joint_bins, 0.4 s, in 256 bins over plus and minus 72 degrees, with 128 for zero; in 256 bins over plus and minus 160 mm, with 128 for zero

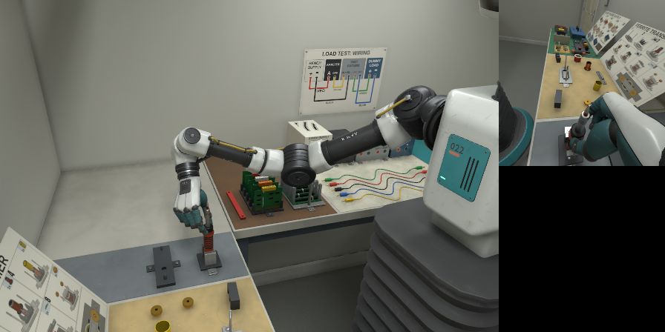R joints 41 34 67 73 -110 -47, 483 -359 122, -33 22 -92, 54 84 0, 15, tips 15 26 125, 15 67 126, 6 44 74, -10 41 66, -21 39 59. Torso joints 420. Base. Camera 679 419 705, -33 -83 -45, -93 36 3

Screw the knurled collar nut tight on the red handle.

93 147 170 137 175 186 0 129 133 127 129 122 126 128 128 127 128 128 128 128 128 128 128 128 128 128
